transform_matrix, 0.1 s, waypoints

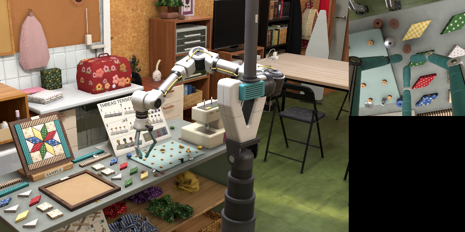R 415 259 847, 0 0 -100, 55 84 0, 17, tips 0 -16 197, 12 7 197, -12 7 197. Base. Camera -1203 1354 1717, 74 -59 -32, -62 -78 1
matrix: -0.835 0.550 -0.001 0.415 0.550 0.835 -0.004 0.259 -0.001 -0.004 -1.000 0.847; gripper: 0.017; thumb: 0.000 -0.016 0.197; index: 0.012 0.007 0.197; middle: -0.012 0.007 0.197
base: 0.000 0.000 0.000

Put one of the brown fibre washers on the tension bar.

matrix: -0.821 0.571 0.000 0.413 0.571 0.821 -0.003 0.259 -0.001 -0.002 -1.000 0.828; gripper: 0.031; thumb: 0.000 -0.022 0.200; index: 0.019 0.011 0.200; middle: -0.019 0.011 0.200
